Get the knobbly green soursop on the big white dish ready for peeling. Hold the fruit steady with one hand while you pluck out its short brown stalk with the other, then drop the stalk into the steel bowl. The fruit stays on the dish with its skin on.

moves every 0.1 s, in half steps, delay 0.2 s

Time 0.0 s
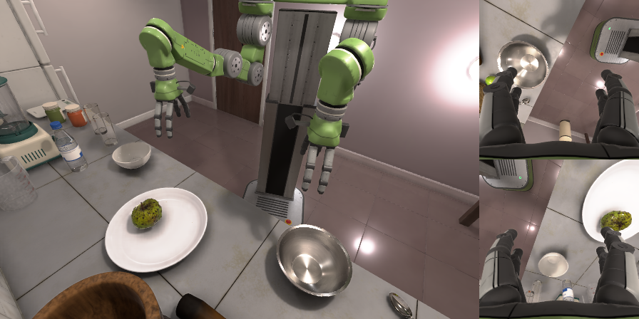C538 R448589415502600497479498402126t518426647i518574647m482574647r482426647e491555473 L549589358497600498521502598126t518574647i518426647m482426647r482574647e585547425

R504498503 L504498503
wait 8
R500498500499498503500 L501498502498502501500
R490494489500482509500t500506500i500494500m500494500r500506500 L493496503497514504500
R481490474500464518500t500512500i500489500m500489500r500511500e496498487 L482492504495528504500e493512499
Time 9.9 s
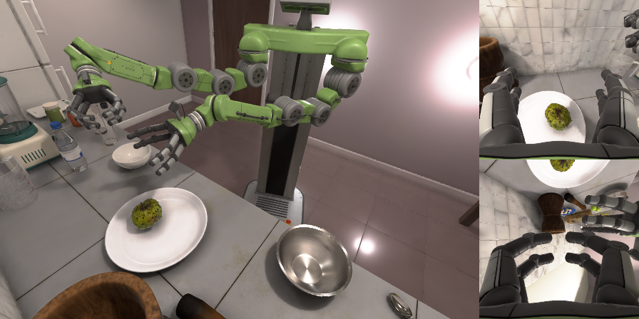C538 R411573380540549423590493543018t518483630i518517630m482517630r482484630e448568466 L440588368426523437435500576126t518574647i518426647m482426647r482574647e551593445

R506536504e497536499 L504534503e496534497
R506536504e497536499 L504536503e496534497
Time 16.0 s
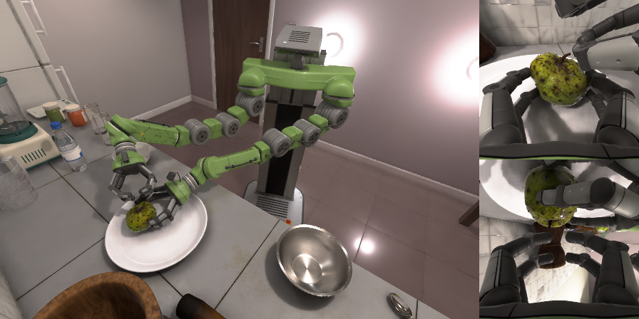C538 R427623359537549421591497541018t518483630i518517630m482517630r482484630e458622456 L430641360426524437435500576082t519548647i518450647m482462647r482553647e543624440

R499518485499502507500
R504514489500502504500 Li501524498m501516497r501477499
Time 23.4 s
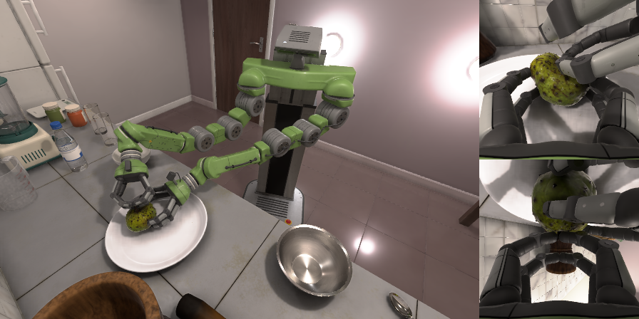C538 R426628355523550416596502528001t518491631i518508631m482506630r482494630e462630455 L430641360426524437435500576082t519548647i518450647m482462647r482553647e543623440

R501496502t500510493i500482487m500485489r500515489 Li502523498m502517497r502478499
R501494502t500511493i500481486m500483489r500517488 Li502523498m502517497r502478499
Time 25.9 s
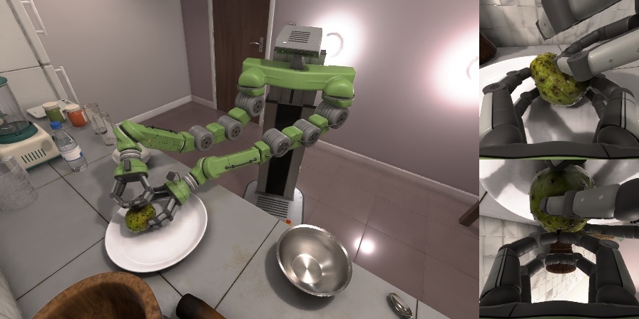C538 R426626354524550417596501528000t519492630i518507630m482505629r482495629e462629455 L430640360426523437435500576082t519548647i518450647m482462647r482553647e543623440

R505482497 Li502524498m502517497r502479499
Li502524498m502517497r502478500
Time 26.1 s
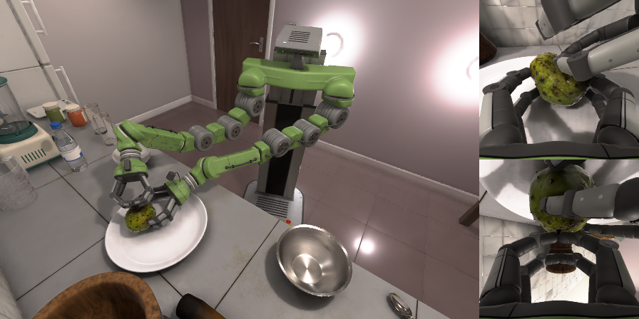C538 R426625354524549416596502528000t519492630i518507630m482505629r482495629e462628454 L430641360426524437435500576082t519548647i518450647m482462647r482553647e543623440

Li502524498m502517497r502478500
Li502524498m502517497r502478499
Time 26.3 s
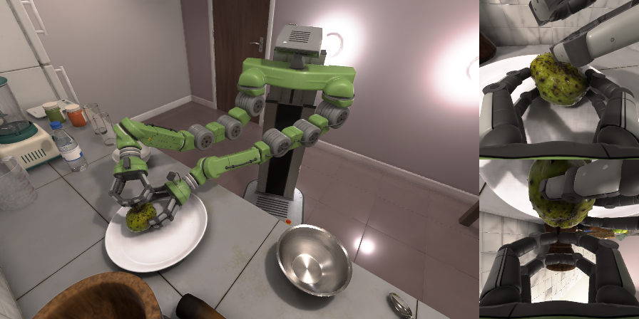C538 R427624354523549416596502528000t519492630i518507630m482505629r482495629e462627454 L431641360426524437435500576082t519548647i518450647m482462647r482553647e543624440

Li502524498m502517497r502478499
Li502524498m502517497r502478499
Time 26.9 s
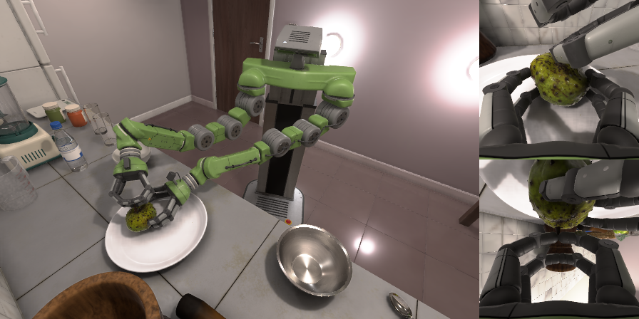C538 R426624354523550416596502528000t519492630i518507630m482505629r482495629e462627454 L430641360426524437435500576082t519548647i518450647m482462647r482553647e543624440

R504482503503500501500 Lt500502500i500499500m500499500r500502500
R505476502504500503500 Lt500502500i500498500m500498500r500502500
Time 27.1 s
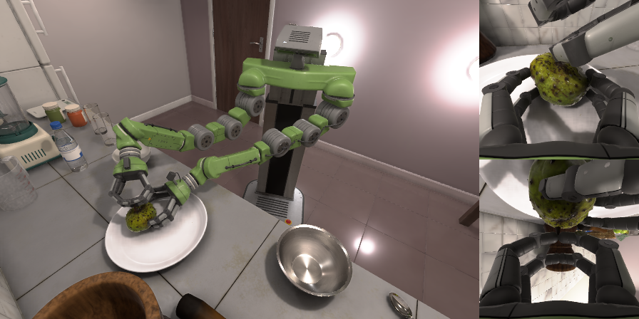C538 R426624353523550416596502528000t519492630i518507630m482505629r482495629e462627454 L430641360426524437435500576085t519549647i518448646m482460647r482554646e543624440

R509472500 L506498504t499506500i500495500m500493500r500506500
R514470498502500504500 L510492506t499513500i500488500m500482500r500511500
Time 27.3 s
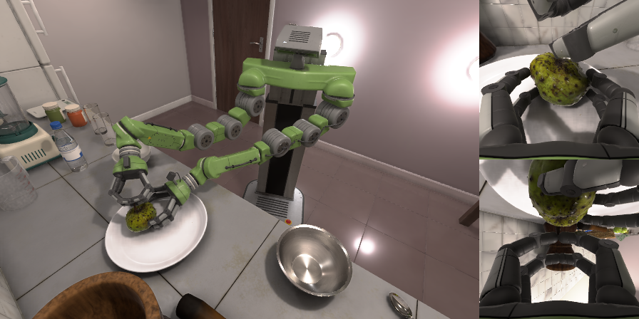C538 R427622354523551417596502528000t519492630i518507630m482505629r482495629e462625453 L430641360426524437435500576087t519550647i518447646m482460647r482555646e543624440

R518464496504500505500 L517482512502498499500t499516499i500486500m500477500r500514500
R525460497504498505500 L532468520504494498500i500491500r500509500
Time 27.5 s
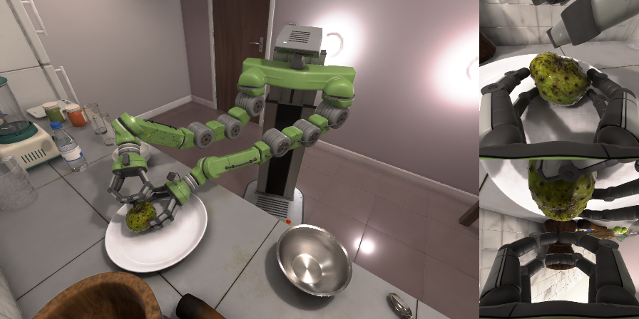C538 R427619353523551417596502528000t519492630i518507630m482505629r482495629e462623453 L431641360426524437435500576093t519553647i518444647m482456647r482558647e544624440

R531460496504498505500 L549456528504490498500t500505500i500498500r500502500
R539460493503498507500 L568446531505486496500r500497500
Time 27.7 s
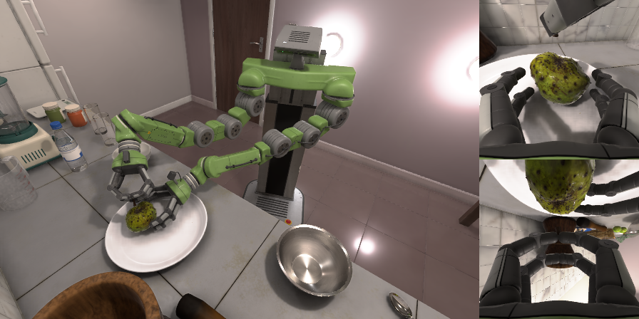C538 R429616353522553418596503528000t519492630i518507630m482505629r482495629e463620452 L432639361427525437434500576114t518564647i518435647m482440647r482568647e546626442

R546460489505498506500 L588438531505484496500t500498501r500496500
R556462487505498506500t500511492i501480484 L607438529506484495500t500498500
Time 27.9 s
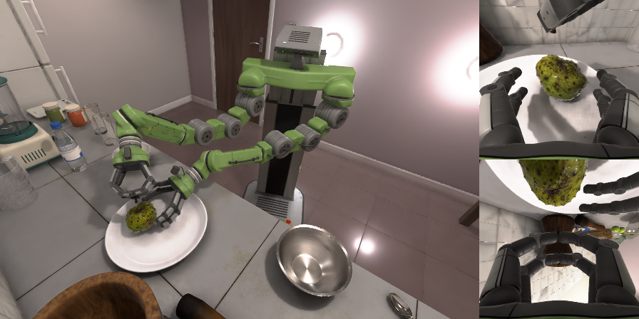C538 R432612352522554419596505529000t519492630i518507630m482505629r482495629e465617450 L438635364430527434432500573118t518567646i518434647m482436647r482569647e550630445

R562462486505500506500 L620444524507484497500
R567466483504500505500 L631448519507484497500
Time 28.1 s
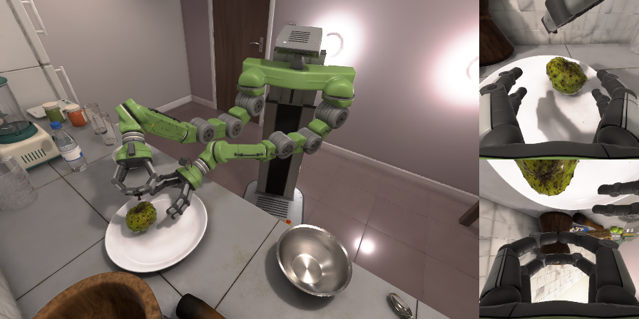C538 R437608351521557420595506530000t519492630i518507630m482505629r482495629e467615448 L447629367434529431428499569116t518566647i518434647m482435647r482566647e555633448

R574468482504498505500 L634456516505484496500
R579470480505498506500 L634462511505484496500
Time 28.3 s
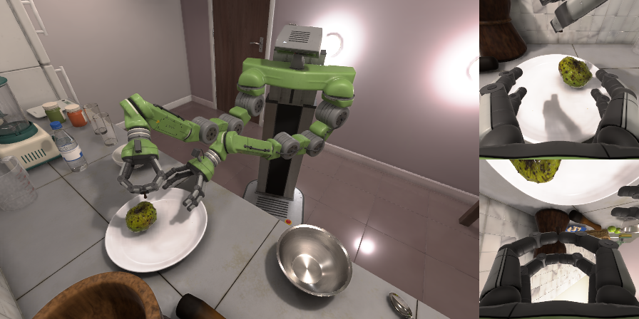C538 R443605349520558421595508530000t519492630i518507630m482505629r482495629e470613446 L460624370438531428424498565115t518565647i518435647m482435647r482565647e562636451

R585474479505498506500 L636468510505484496500
R591478476505498506500 L638472509505486496500
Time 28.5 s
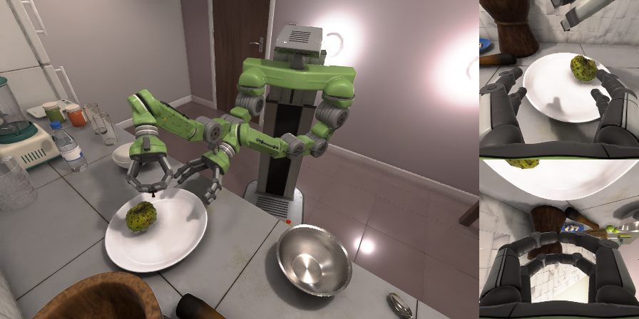C538 R451602347520560422595509531000t519492630i518507630m482505629r482495629e475612444 L474620371442533426421499561115t518565647i518435647m482435647r482565647e569638454

R595482476505498506500 L639476508505486496500
R595484476505498506500 L639478508505488496500
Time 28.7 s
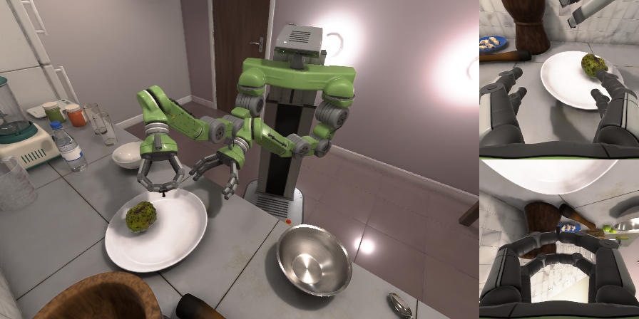C538 R459599344519562424594510532000t519492630i518507630m482505629r482495629e480610441 L488617372446535424418499557115t518565647i518435647m482435647r482565647e576640456

R595488476505498506500 L639480508505488496500
R595494476505498506500 L639482508505488497500
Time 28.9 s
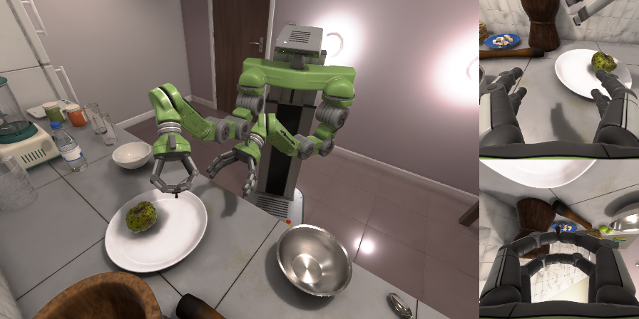C538 R469598342518564425594512532000t519492630i518507630m482505629r482495629e485609439 L502614373449537422416499554115t518565647i518435647m482435647r482565647e583641458

R596498474504498505500 L639486508505488497500
R594502475506498504500 L638488511505488496500
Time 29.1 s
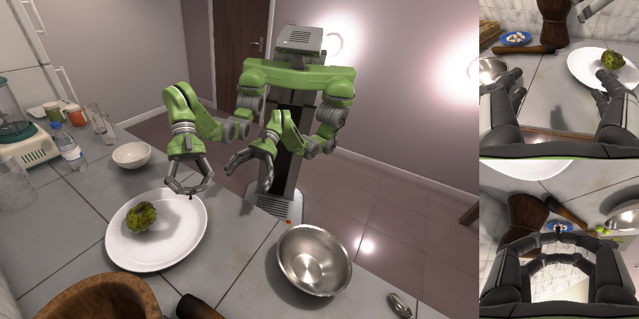C538 R479597339517566427593513533000t519492630i518507630m482505629r482495629e491608436 L516612374452538421414499551115t518565647i518435647m482435647r482565647e588645459

R595502476505496506500 L639490513503490496500
R595506476505496506500 L641490512503490496500
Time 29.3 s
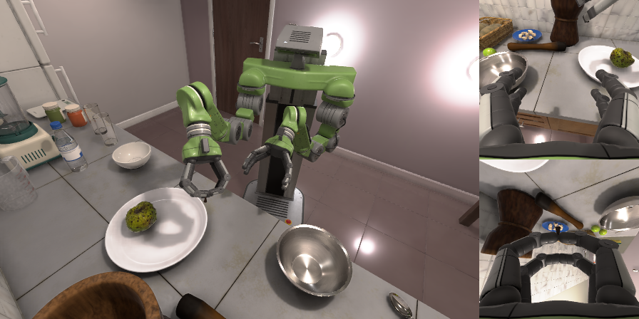C538 R488597336516567428593514534000t519492630i518507630m482505629r482495629e497607434 L530611375455540420412499548115t518565647i518435647m482435647r482565647e592648459

R595512476504498505500 L641492512503490496500
R593514477504498505500 L640494515503490496500
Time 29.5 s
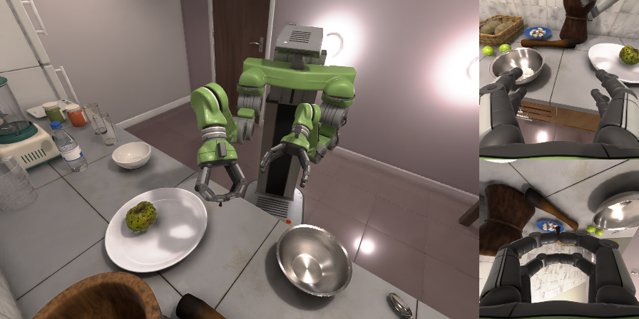C538 R498598333516569430592516536000t519492630i518507630m482505629r482495629e503606433 L544610376458541419411499546115t518565647i518435647m482435647r482565647e597651459

R591520476504498505500 L636494515504490498500
R591524476505498506500 L625494515504490498500
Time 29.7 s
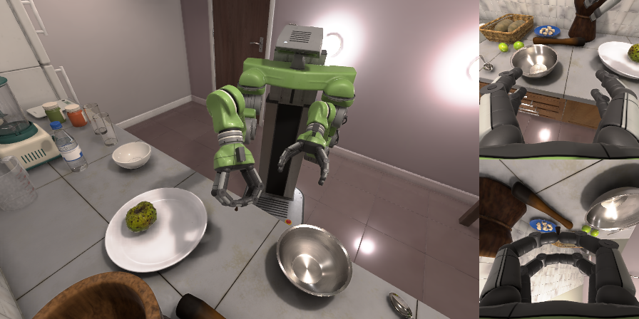C538 R508599331515571431592516537000t519492630i518507630m482505629r482495629e509605431 L558610377461542418410499543115t518565647i518435647m482435647r482565647e602653459

R589528477505498506500 L608496512503492496500
R585534479505498506500 L578498509
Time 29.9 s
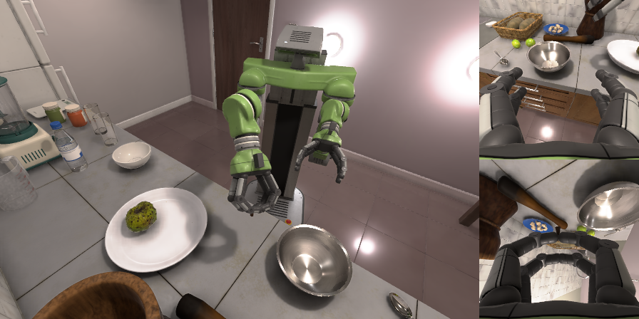C538 R517602328514572433591517538000t519492630i518507630m482505629r482495629e514605430 L572609379463542417409499540115t518565647i518435647m482435647r482565647e607653459

R582540481504498505500 L547498506502496499500
R579548480506496504500t499511493i501480484 L522498505
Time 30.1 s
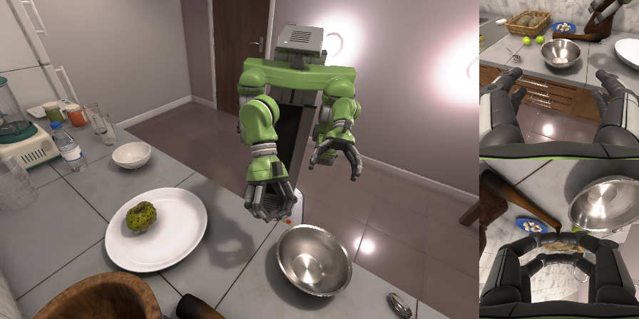C538 R527605325513574434590519539000t519492630i518507630m482505629r482495629e520604429 L583609380465543417408500538115t518565647i518435647m482435647r482565647e610654459

R575552482506496504500i501480484
R566556484505496506500i501480484
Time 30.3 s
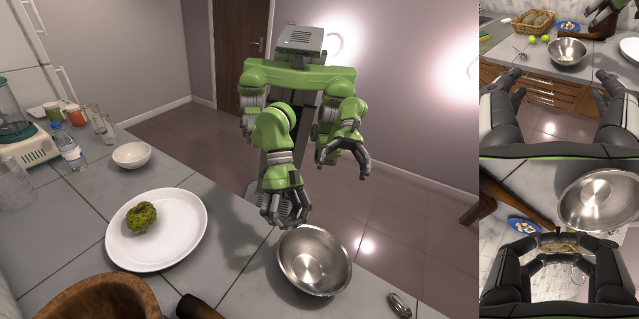C538 R535610323512576436590519540000t519492630i518507630m482505629r482495629e525603428 L587609381466544417407499538115t518565647i518435647m482435647r482565647e611654458

R555558489505498506500i501480484
R542556491504498505500i501480484
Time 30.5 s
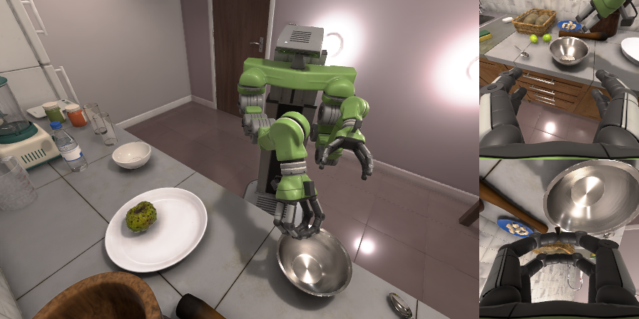C538 R543615321512578438589520542000t518491630i518507630m482505629r482495629e529603427 L587609381466544417407500537115t518565647i518435647m482435647r482565647e611654458

R532552493504498503500
R521542497504498503500
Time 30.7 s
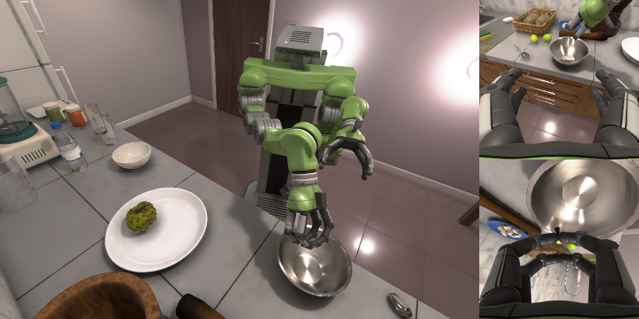C538 R548622320510579440588521543000t518491630i518507630m482505629r482495629e532603427 L587609381466544417407500537115t518565647i518435647m482435647r482565647e611654458

R513534500
R505522502
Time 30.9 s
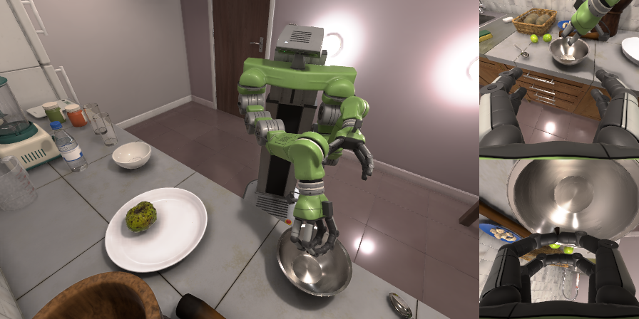C538 R551627319510580441587521544000t518491630i518507630m482505629r482495629e533604427 L587609381466544417407500537115t518565647i518435647m482435647r482565647e611654458

R503514501500500500500
hold
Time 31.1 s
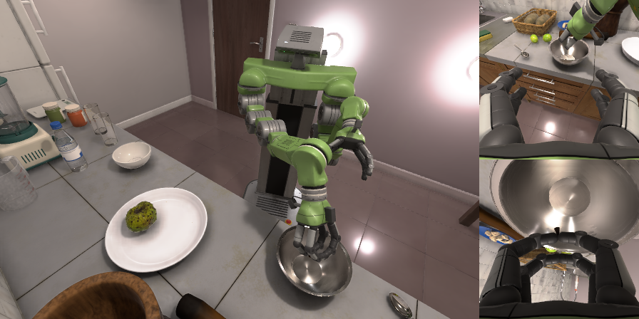C538 R553631318510581442587521545000t518491630i518507630m482505629r482495629e534605427 L587609381466544417407500537115t518565647i518435647m482435647r482565647e611654458

hold
R498498505
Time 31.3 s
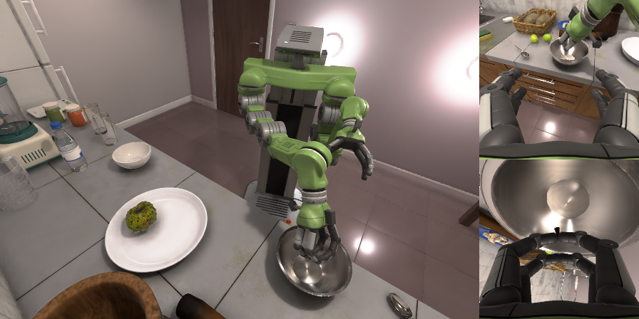C538 R553632318510581442587521545000t518491630i518507630m482505629r482495629e534605427 L587609381466544417407500537115t518565647i518435647m482435647r482565647e611654458

hold
hold
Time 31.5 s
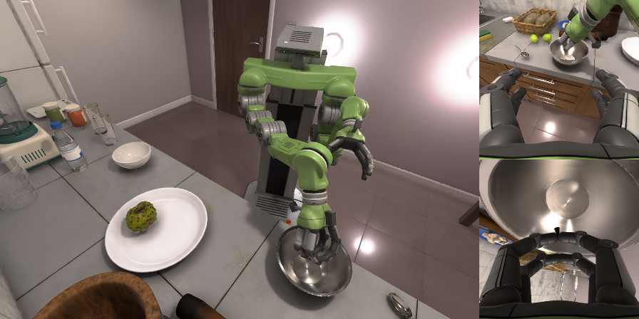C538 R553632318510581442587521545000t518491630i518507630m482505629r482495629e534605427 L587609381466544417407500537115t518565647i518435647m482435647r482565647e611654458

hold
hold
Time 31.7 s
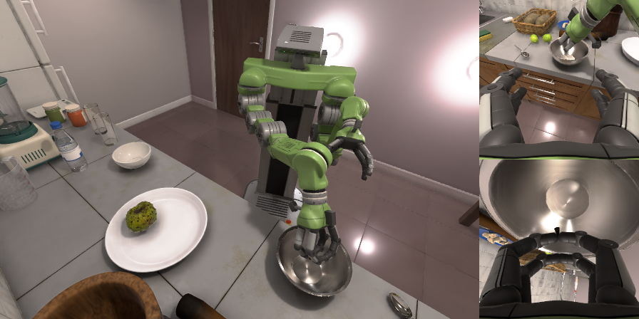C538 R553632318510581442587521545000t518491630i518507630m482505629r482495629e534605427 L587609381466544417407500537115t518565647i518435647m482435647r482565647e611654458

R495498504 L496500502
R494498505 L495500503
L495500503
R497498504
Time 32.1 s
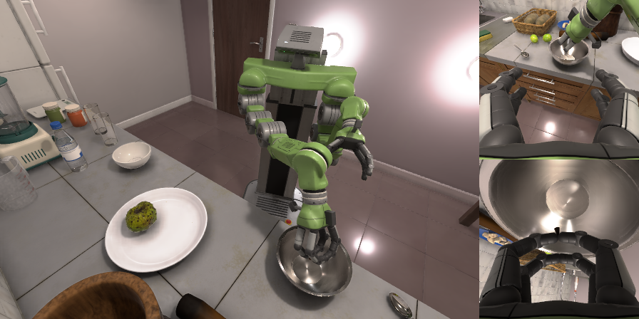C538 R553632318510581442587521545000t518491630i518507630m482505629r482495629e534606427 L587609380466544417407500537115t518565647i518435647m482435647r482565647e611654458

hold
hold
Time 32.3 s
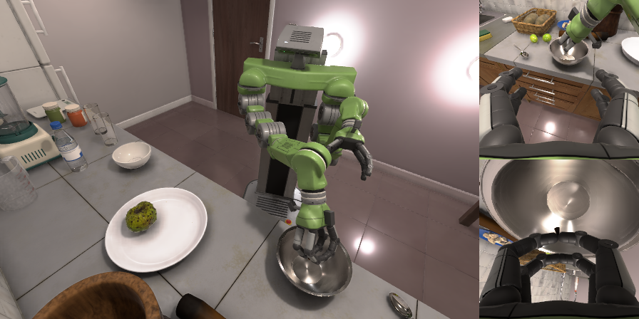C538 R552632318510581442587521545000t518491630i518507630m482505629r482495629e534606427 L586609380466544417407500537115t518565647i518435647m482435647r482565647e611654459

Rt500506496i500489493m500491494r500510494
Rt501500500i500499500m500499500r500501500
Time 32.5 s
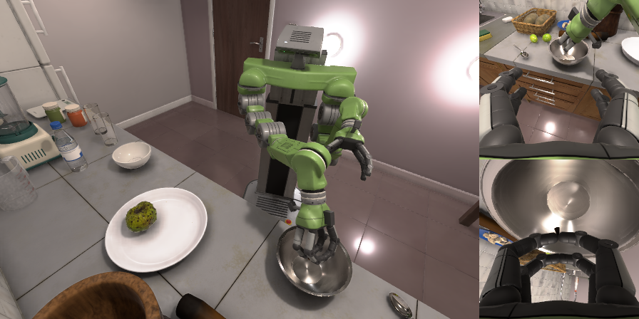C538 R552632318510581442587521545000t518491630i518507630m482505629r482495629e534606427 L586609380466544417407500537115t518565647i518435647m482435647r482565647e611654459

Rt500499500i500501500m500501500r500499500
Rt500498500i500502500m500501500r500499500
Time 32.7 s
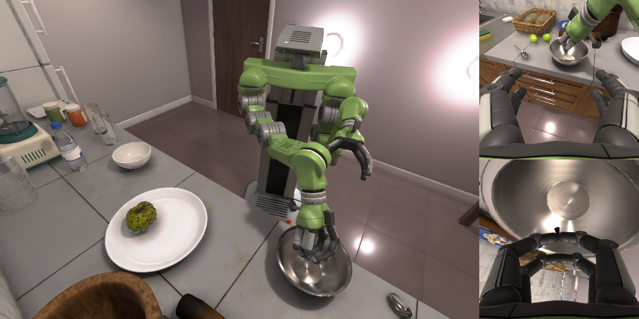C538 R552632318510581442587521545000t518491630i518507630m482506629r482495630e534606427 L586609380466544417407500537115t518565647i518435647m482435647r482565647e611654459

Rt500497499i500503499m500502499r500498499
Rt500497500i500503500r500498500
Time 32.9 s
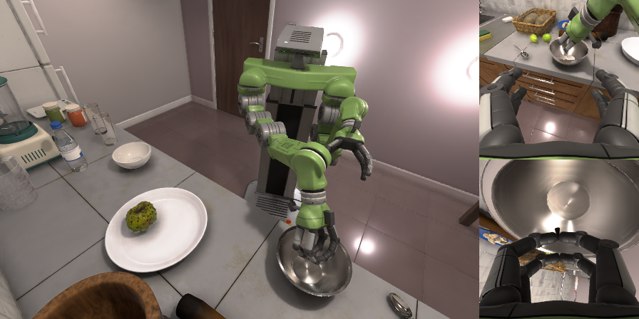C538 R552632318510581442587521545002t518490630i518508631m482507630r482493630e534606427 L586609380466544417407500537115t518565647i518435647m482435647r482565647e611654459

Rt500492500i500509500m500509500r500490500
Rt500488501i500513501m500515501r500485501
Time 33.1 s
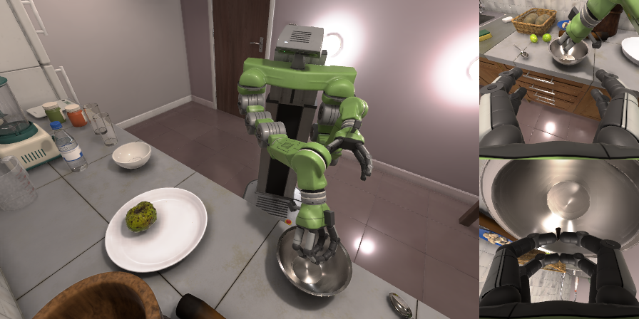C538 R552632318510581442587521545006t518488630i518510630m482508629r482492630e534606427 L586609380466544417407500537115t518565647i518435647m482435647r482565647e611654459

Rt500485501i500516500m500518501r500482500
Ri500512500m500513501r500487500
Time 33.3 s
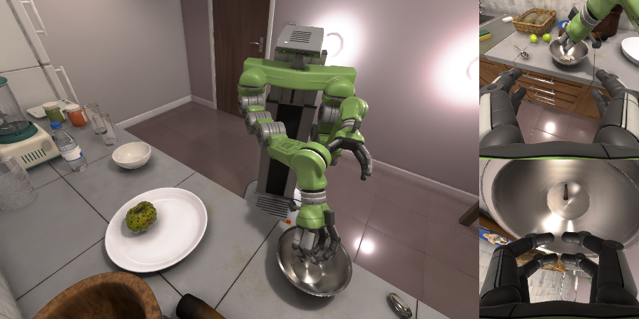C538 R552632318510581442587521545018t518482630i518516630m482514629r482485630e534606427 L586609380466544417407500537115t518565647i518435647m482435647r482565647e611654459

hold
hold
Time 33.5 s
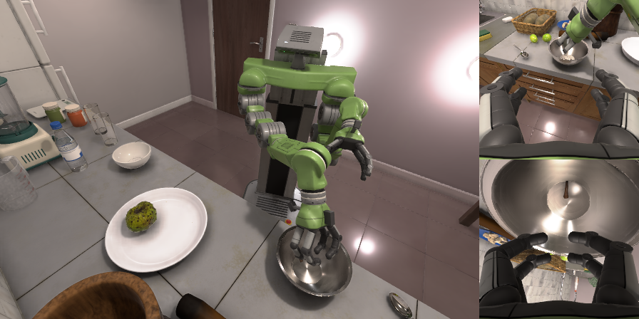C538 R552632318510581442587521545036t518473631i518525631m482525630r482475630e534606427 L586609380466544417407500537115t518565647i518435647m482435647r482565647e611654459

hold
Rt500501499m500501500
